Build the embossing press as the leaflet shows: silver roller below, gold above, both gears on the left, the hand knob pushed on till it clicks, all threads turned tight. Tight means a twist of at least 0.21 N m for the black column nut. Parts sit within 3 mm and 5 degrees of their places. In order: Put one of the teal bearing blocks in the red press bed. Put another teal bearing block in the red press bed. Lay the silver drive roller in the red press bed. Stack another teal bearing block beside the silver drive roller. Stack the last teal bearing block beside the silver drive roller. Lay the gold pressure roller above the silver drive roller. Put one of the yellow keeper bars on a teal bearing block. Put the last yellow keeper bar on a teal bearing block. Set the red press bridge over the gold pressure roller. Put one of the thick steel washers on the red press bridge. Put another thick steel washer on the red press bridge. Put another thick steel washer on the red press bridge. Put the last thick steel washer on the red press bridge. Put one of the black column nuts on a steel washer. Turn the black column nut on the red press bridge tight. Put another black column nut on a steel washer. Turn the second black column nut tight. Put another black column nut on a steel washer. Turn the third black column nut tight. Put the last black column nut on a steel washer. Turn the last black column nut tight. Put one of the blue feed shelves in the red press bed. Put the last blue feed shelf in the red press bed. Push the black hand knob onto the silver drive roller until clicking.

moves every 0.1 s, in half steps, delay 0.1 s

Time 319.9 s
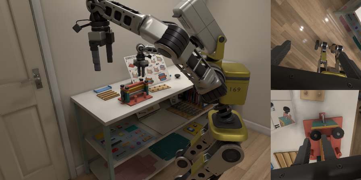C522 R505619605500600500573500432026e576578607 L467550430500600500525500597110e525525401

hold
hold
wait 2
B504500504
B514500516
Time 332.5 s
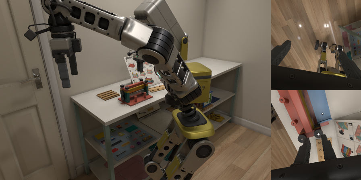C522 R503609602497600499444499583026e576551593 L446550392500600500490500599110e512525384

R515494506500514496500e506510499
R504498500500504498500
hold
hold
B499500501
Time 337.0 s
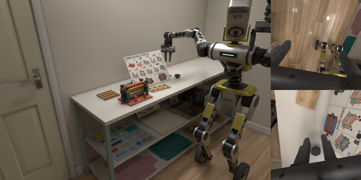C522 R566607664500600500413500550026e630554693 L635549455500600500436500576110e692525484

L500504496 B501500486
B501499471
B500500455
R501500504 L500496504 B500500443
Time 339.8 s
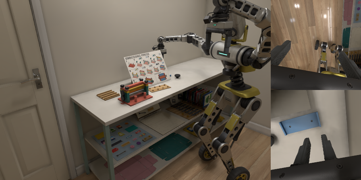C522 R558625733500600499439501579026e626566709 L591550475500600500466500594110e656525483

R476554497502498502500
R488526499
R496508500
hold
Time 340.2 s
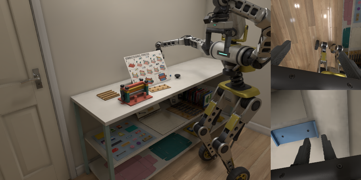C522 R553637732500600500437500578026e619571708 L591550475500600500466500594110e656525483

hold
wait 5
R498522500
R498546500500498500500
R500564500
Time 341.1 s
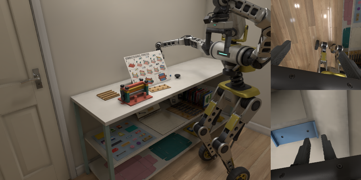C522 R552639732500600500437500578026e619572708 L591550475500600500466500594110e656525483

R500568500
R500556500
R500540500
R500520500502500500500
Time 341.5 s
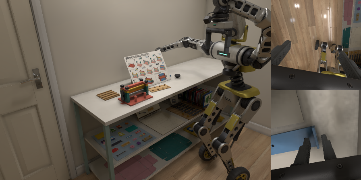C522 R552653732500600500436500577026e616575707 L591550475500600500466500594110e656525483

hold
R500500500
hold
R500500500500500500474
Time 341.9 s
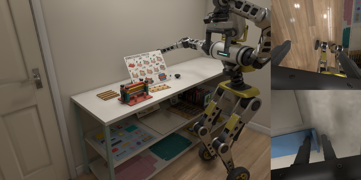C522 R552655732500600501436499577026e615576706 L591550475500600500466500594110e656525483

hold
hold
hold
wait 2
R504482500
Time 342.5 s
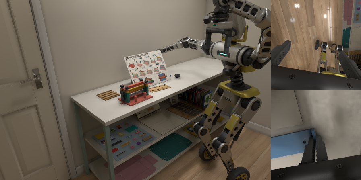C522 R552655732500600501436499577005e615576706 L591550475500600500466500594110e656525483

R514466504
R543460509
R575458513
R597452514e586434509
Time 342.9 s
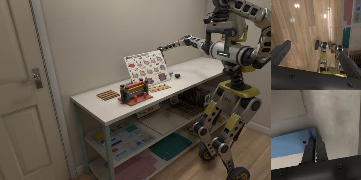C522 R559649734500600501436499577005e620571708 L590550475500600500466500594110e656525483

R608446507498498498500e597434500
R608440493e598438492
R602436476498498498500
R584432452498498500500
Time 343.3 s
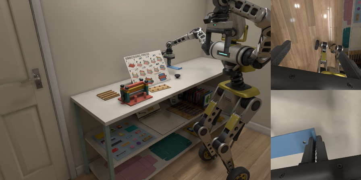C522 R579638735500600501436499576005e641556708 L591550475500600500466500594110e656525483

R563432429
R530440407498514498500
R499450391498530498500
R476458386498538500500
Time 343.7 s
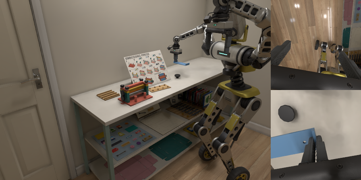C522 R593622717500600501441499581005e658543701 L591550475500600500466500594110e656525483

R459466388498542500500
R449472389498546500500
R441478390498546500500
R435480393498548500500
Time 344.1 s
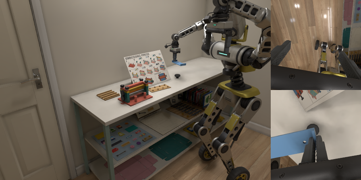C522 R586616696500600501466499594005e653535697 L591550475500600500466500594110e656525483

R430482395498550500500e415494500
R426486396498550502500e406498494
R424488398498550502500e399494484
R421488402498552500500e395486467
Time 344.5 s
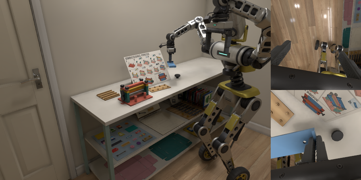C522 R570611670501600501507499600005e635532696 L591549475500600500466500594110e656525483

R419490403498554502500
R417492403498554502500
R415494403498552502500e401498439
R413496405498550502500e404520448
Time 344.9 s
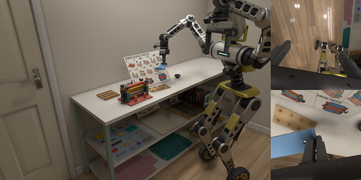C522 R555610652501600501541499591005e612527684 L591550475500600500466500594110e656525483

R411500408498550502500e408534448
R411502408498546502500e410542443
R410504410498544502500e415548437
R412506417498538502500e424550430
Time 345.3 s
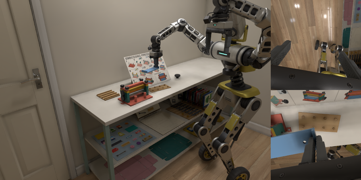C522 R534610628502600501573498568005e591533671 L591550475500600500466500594110e656525483

R418508425498532502500e437544422
R437508442498524504500e455538438
R454506462500514504500e468540464
R476502485500508502500e481528488
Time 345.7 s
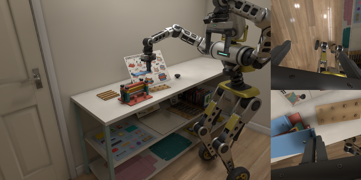C522 R520612614502600500585499553005e577543655 L590550475500600500466500594110e656525483

R490500497
hold
hold
B500500502
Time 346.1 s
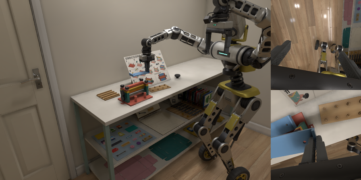C522 R517612612501600500587499550005e575546653 L591550475500600500466500594110e656525483

R500500500 B500500511
B500500528
L502500496 B500500544
R500498496 B500500550
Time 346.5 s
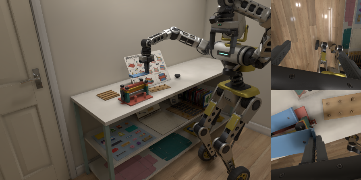C522 R516612603501600500584499555005e573546649 L597550471500600500461500592110e660525483

B500500545
B500500531
B500500513
R500500504 L498500504
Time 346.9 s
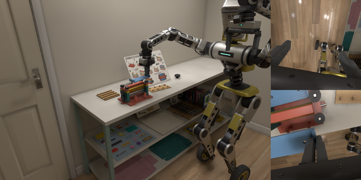C522 R515612584501600500577499564005e565546635 L612550462500600500450500587110e674525482

hold
hold
hold
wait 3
Re495514507
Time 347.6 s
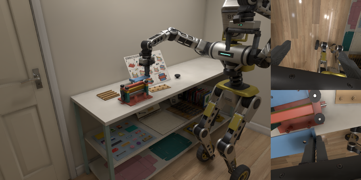C522 R515612585501600500577499564005e565546635 L611550463500600500450500587110e674525482

Re490526513
Re490528515
Re490528513
Re493524509
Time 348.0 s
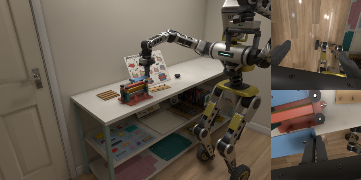C522 R515612585501600500577499564005e564551637 L611550463500600500451500587110e674525482

hold
hold
hold
hold
hold
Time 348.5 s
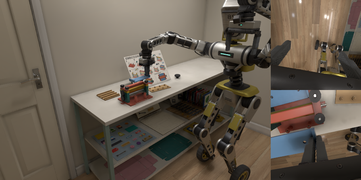C522 R515612585501600500577499564005e563554639 L611550463500600500450500587110e674525482

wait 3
L500502500
R500498500 L500506500
Re500512500 L500514500e500514500
R500498500e502520500 L500522500e500526502
Re504520499 L500528500e498532502
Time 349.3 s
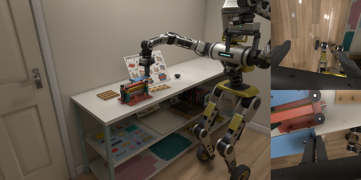C522 R516612585501600500577499564005e563555639 L612552463500600500450500587110e674526482

Re505520495 L500532500e500534500
Re505522495 L500536500e500536500
Re505524495 L500538500e500536500
Re505522495 L500536500e500536500
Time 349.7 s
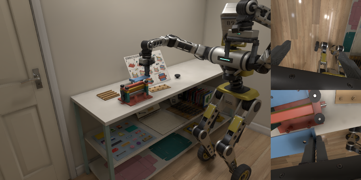C522 R515612585501600500577499564005e564559638 L611560463500600500450500587110e674534482

R500500500e505520495 L500530500e500532500
Re503518494 L500526500e500526500
R500500500e502514496 L500520500e500520500
Re502508498 L500512500e500512500
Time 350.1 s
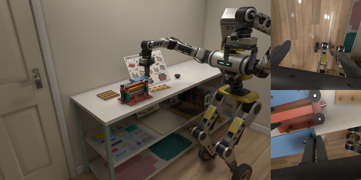C522 R515612585501600500577499564005e565564637 L611566463500600500450500587110e674541482

hold
hold
R505522495
R510544487
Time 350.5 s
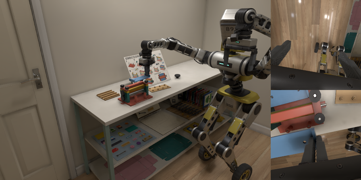C522 R515612585501600500577499564005e565565636 L611567463500600500450500587110e674542482

R510558485
R510562485
R505558493
R498548502
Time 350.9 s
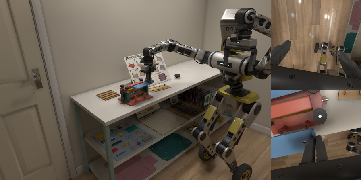C522 R518625582501600500577499564005e564568637 L611567463500600500450500587110e674542482

R493542509
R491538511
R491536511e498508502
R491532511
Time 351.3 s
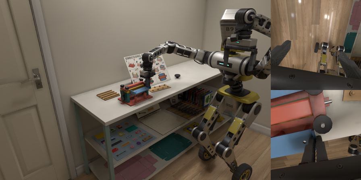C522 R516634583501600500577499564005e563572638 L611567463500600500450500587110e674542482

R495516507e500496498
R498504504
hold
hold
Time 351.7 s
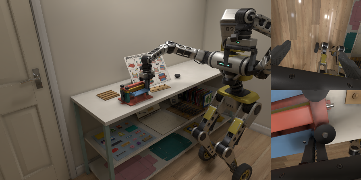C522 R515638585501600500577499564005e563572638 L611567463500600500450500587110e674542482

hold
R500504500
R500508500
R500510500
R500508500
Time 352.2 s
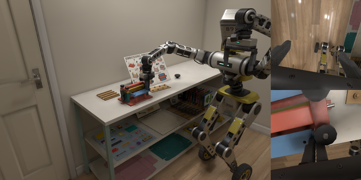C522 R515639585501600500577499564005e563572637 L611567463500600500450500587110e674542482

R500508500
R500508500e500496496
R500508500e502494496
R500506498e500498498
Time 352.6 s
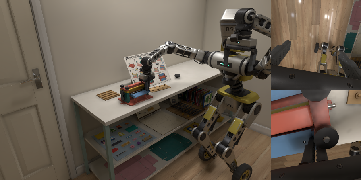C522 R515641585501600500577499564005e562572637 L611567463500600500450500587110e674542482

R500506500
hold
hold
L500500500
R500494500e500492500 L500492500e500492500
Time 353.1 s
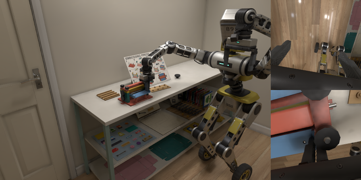C522 R515641585500600500577500564005e562572637 L611567463500600500450500587110e674542482

R500480500e500478500 L500478500e500478500
R500464500e500462500 L500464500e500464500
R500454500e502454502 L502454500e500456502
R500444500e502450502 L500446500e495454505
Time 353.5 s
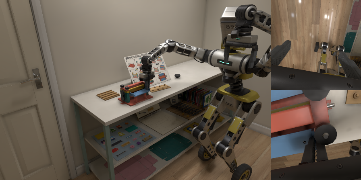C522 R515637585501600500577499564005e562567637 L611562463500600500450500587110e674538482

R500448500e502452502 L500448500e496456503
R500456500e500456500 L500458500e500458500
R500458500e500458500 L500460500e500458500
R500460498e500460502 L500460500e500460500
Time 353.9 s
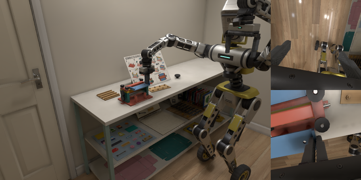C522 R515626585501600500577499564005e563557637 L612551463500600500451500587110e674528483

R500460500e500460502 L500460500e500460500
R500460500e500460502 L500462500e500460500
R500460500e500460502 L500462500e500460500
R500466500e500462500 L500466500e502462498
